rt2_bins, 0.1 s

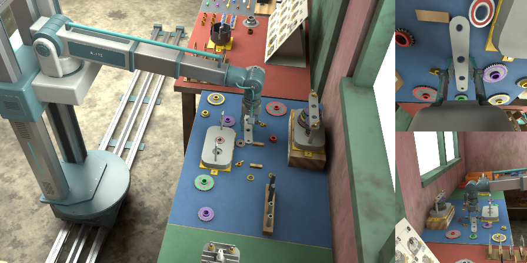R 795 -47 16, 0 0 -100, -99 -11 0, 32. Camera 788 -1183 1134, -12 69 -72, 99 17 0

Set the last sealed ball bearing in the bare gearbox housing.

0 128 128 133 128 128 128 208
